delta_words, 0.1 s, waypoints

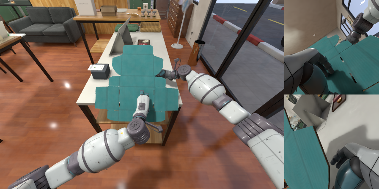R 46 513 643, -93 21 -29, -17 44 88, 85, tips 21 5 153, 30 111 154, 6 110 154. L 14 553 443, 2 76 65, -2 65 -76, 57, tips 21 -19 153, 30 -97 155, 6 -96 154. Base. Head 0 47. Camera 1374, 0 73 68, 100 0 0

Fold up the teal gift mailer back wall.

R left 10 down 3 away 2 tipaway 2 cw 1 tipright 1t500500500i500500500m500500500 L left 2 down 8 away 10 tipnear 10 close 2t501498500i500502500m500499501 B500500500 E499500
